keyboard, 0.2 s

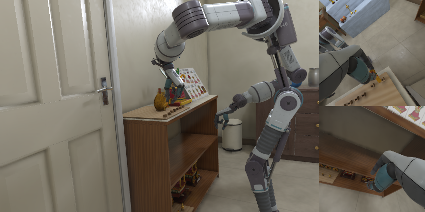R 442 498 1826, -17 98 -9, -79 -8 61, 15, tips 21 33 153, 23 82 155, 9 54 93. L 53 189 1337, -28 95 15, -81 -32 49, 0, tips 22 -42 153, 24 -71 155, 9 -54 83. Base. Camera 1119, -1 16 99, 100 6 0

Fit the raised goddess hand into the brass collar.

L> r21 middle 0 0 -1
